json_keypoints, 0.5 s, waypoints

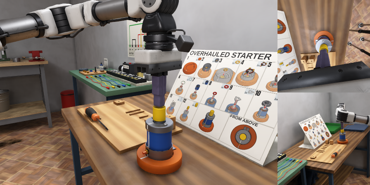R 609 -321 161, 0 -1 -100, -99 15 0, 0. Camera 241 -568 298, 74 63 -25, 64 -77 -2
{"arm": {"points": [608.7, -319.3, 281.3, 618.6, -322.2, 161.4, 598.8, -319.3, 161.3]}}

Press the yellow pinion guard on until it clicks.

{"arm": {"points": [608.9, -318.9, 269.0, 618.7, -321.9, 149.0, 598.9, -318.9, 149.0]}}
